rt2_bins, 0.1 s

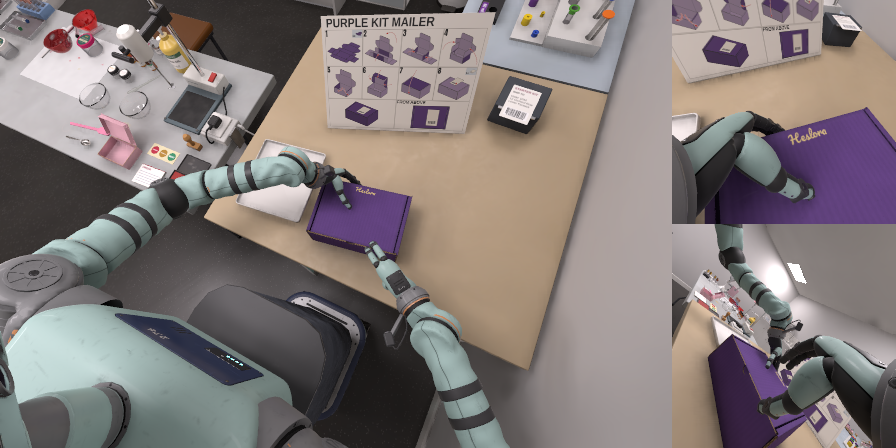R 348 -165 946, 34 48 -81, 47 66 58, 56, tips 13 5 105, 18 74 105, 4 74 105. L 501 -33 878, -24 -72 -66, -87 -13 47, 76, tips 13 3 104, 17 -85 105, 3 -85 105. Base. Camera 223 -221 1623, 24 25 -94, 43 -89 -13

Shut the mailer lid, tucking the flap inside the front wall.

0 128 128 128 128 128 128 77 128 128 128 128 128 128 128 128 128 128 128 128 128 128 128 20 129 128 128 128 128 128 128 128 128 128 128 128
